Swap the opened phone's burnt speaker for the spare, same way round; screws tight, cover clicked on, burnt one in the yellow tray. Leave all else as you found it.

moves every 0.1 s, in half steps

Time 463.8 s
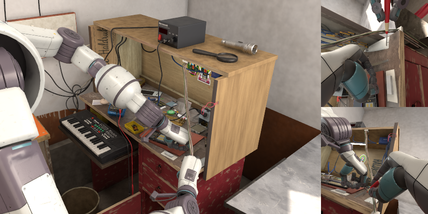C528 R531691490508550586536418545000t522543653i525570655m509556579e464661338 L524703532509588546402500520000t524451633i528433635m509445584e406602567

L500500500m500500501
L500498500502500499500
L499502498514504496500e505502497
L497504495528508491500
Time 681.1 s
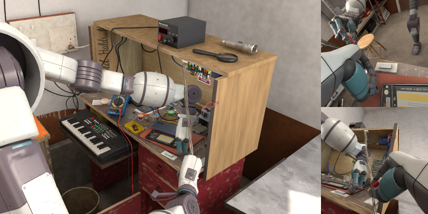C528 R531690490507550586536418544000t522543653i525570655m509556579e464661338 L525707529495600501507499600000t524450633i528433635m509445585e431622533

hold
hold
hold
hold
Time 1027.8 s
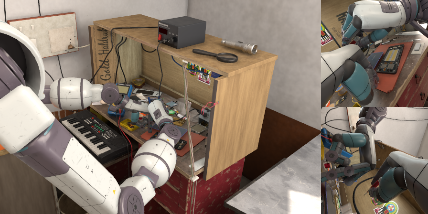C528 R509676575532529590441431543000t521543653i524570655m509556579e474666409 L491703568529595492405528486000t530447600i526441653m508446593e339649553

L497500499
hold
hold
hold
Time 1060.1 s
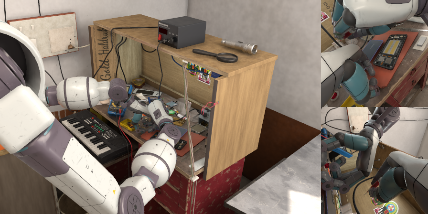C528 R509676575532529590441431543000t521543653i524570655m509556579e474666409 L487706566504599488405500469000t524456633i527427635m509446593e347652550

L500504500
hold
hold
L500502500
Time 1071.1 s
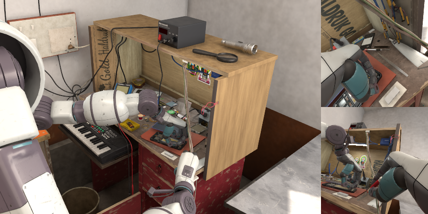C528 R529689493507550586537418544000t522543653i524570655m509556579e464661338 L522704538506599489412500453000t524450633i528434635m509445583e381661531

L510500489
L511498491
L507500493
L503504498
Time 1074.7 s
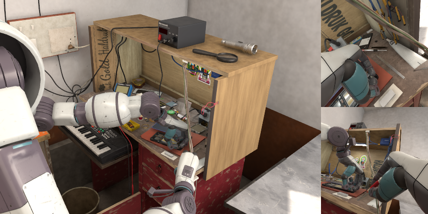C528 R529689492507550586537418544000t522543653i525570655m509556579e464661338 L524706536506599489412500453000t524455633i527428635m509446592e383661529

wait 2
L500500500t500501500
L500496500
L500494500
L500492500
L495494503
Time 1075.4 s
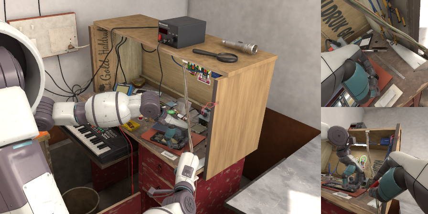C528 R529689493507550586537418544000t522543653i525570655m509556579e464661338 L524705536506599489412500453000t524456633i527428635m509446592e383661529

L491494508
L487496513501500502500
L485498517
L487498513
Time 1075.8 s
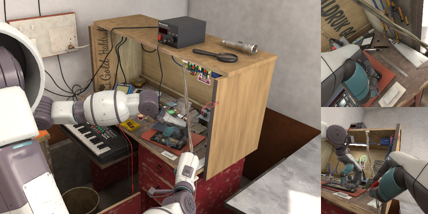C528 R529689493507550586537418544000t522543653i525570655m509556579e464661338 L522704538505599490412500453000t524456633i527428635m509446592e381661531

hold
L500500500
hold
Lm500500501
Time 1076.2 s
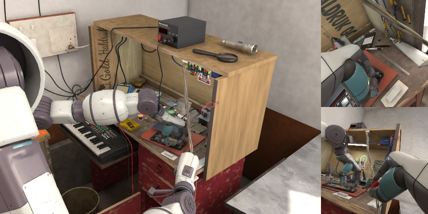C528 R529689492507550586537418544000t522543653i525570655m509556579e464661338 L521704539505599490412500453000t524456633i527428635m509446592e380661531

hold
L502500499500496500500
L509500496500482500500
L516502495500472500500
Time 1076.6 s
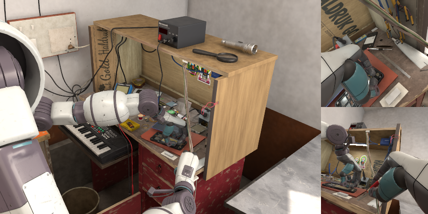C528 R529689493507550586537418545000t522543653i525570655m509556579e464661338 L522704539506599490416500446000t524456633i527428635m509446593e381662530

L521502491500466500500
L521500491502464499500
L522498490502464499500
Rt501510497 L521500491503464501500
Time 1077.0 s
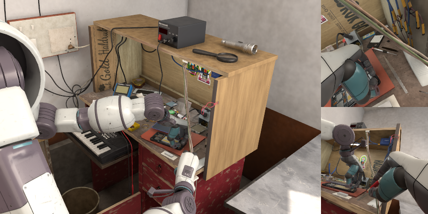C528 R529689493507550586537418544000t522543653i525570655m509556579e464661338 L526704537509599491431500427000t524456633i527428635m509446593e387665521

L521500491501464502500
L521502491501466502500e541500464
L521502491502468499500e539496468
L517504494503474501500
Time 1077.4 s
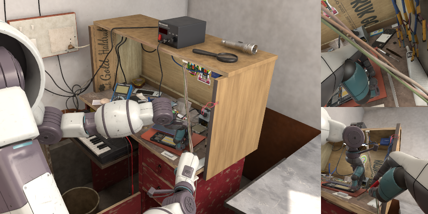C528 R529689492507550586537418544000t522543653i525570655m509556579e464661338 L530704536511599493448500415000t524456633i527428635m509446593e395665513

L511508495
L508514497
L502516499500498500500
L502508499
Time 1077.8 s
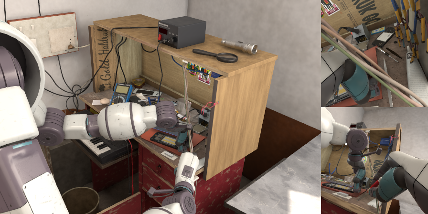C528 R529689493507550586537418544000t522543653i525570655m509556579e464661338 L531707535510599494454500411000t524456633i527428635m509446593e398664510

hold
L500500500
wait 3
L498500501
L497500502
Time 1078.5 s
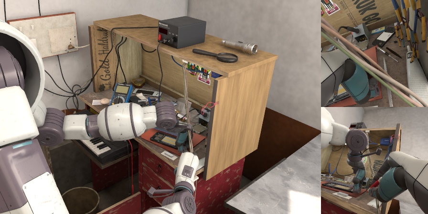C528 R529689493507550586537418544000t522543653i525570655m509556579e464661338 L531707535511599494454500411000t524456633i527428635m509446593e398665510

L495500503
L495500503
L495500503
L495500503
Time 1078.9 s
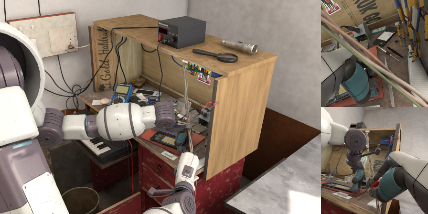C528 R529689493507550586537418544000t522543653i525570655m509556579e464661338 L530707536511599494454500411000t524456633i527428635m509446593e397665510

L493500504
L493500504t500499500
L493502504
L495502503
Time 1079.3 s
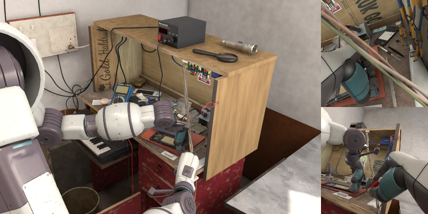C528 R529689492507550586537418544000t522543653i525570655m509556579e464661338 L529707536511599494454500411000t525455633i527428635m509446593e396665511

Lt499500500
hold
hold
L497502502t498500500
L495502503
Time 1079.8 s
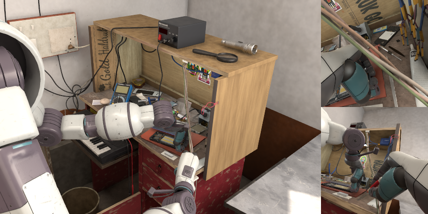C528 R529689492507550586537418544000t522543653i525570655m509556579e464661338 L529707536511599494454500411000t525455633i527428635m509446593e396665511

L493502504
L493502504
L495502503
L495502503
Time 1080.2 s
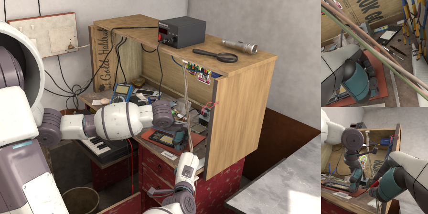C528 R529689492507550586537418544000t522543653i525570655m509556579e464661338 L528707537511599494454500411000t524455633i527428635m509446593e395666511

L493502504t498501500
L493502504
L494502502
hold
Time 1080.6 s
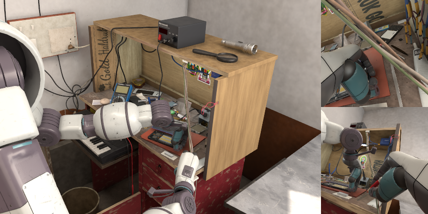C528 R529689492507550586537418544000t522543653i525570655m509556579e464661338 L527707538511599494454500411000t524455633i527428635m509446593e394666511

hold
Lt499501501
hold
L500500500
L500496500
L502492499
L502488499502502499500
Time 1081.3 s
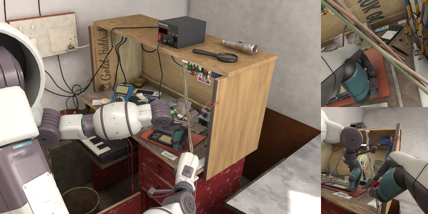C528 R529689493507550586537418544000t522543653i525570655m509556579e464661338 L527706538511599494454500411000t523456634i527428635m509446593e394666511

L500488500501504502500t501500500
L496490501502510503500
L494494502503512505500
L494498502502510503500
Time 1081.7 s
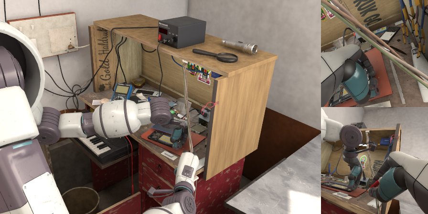C528 R529689493507550586537418544000t522543653i525570655m509556579e464661338 L526704538508600496448501414000t524456634i527428635m509446593e393665513

hold
hold
hold
L508502497500502500500
Rt502509497 L515502497500506500500
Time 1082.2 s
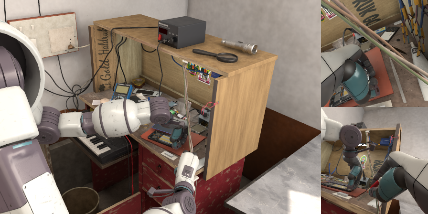C528 R529689493507550586537418544000t522543653i525570655m509556579e464661338 L526704538508600496447500415000t524456634i527428635m509446593e393665514

L515502497500508500500
L511502498500506500500
L506506498
L504506499500502500500
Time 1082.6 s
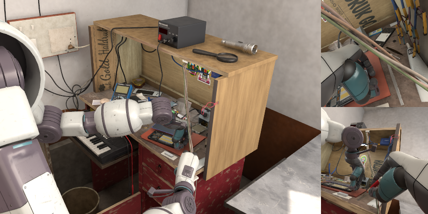C528 R529689493507550586537418544000t522543653i525570655m509556579e464661338 L529705537507600495444500417000t524456634i527428635m509446593e395664514

L500504500
hold
hold
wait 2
L500504500
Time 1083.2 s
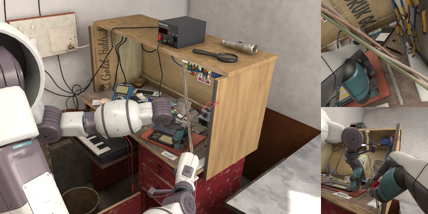C528 R529689493507550586537418544000t522543653i525570655m509556579e464661338 L529705537507600495443500418000t524456634i527428635m509446593e394664514

L502506499
L502508499
L502506499
L500506500
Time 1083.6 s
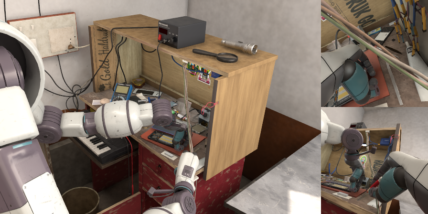C528 R529689493507550586537418544000t522543653i525570655m509556579e464661338 L529707537507600495443500418000t524456634i527428635m509446593e394664514

L500504500
L500504500
L500504500
hold
L500500500t500499500
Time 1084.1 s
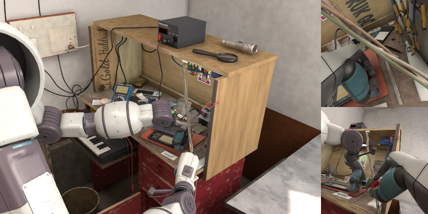C528 R529689492507550586537418544000t522543653i525570655m509556579e464661338 L529708537507600495443500418000t524455633i527428635m509446593e394665514

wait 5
L498500501
L498502501
hold
hold
Lt500501500
hold
hold
Lt500497500i500503500
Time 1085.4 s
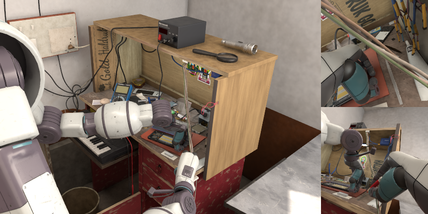C528 R529689493507550586537418544000t522543653i525570655m509556579e464661338 L529708537507600495443500418000t524455633i527428635m509446593e394665514

Lt500496500i501504500
Lt500496500i501505500
Lt500496500i501504500
Lt500501500i500501500
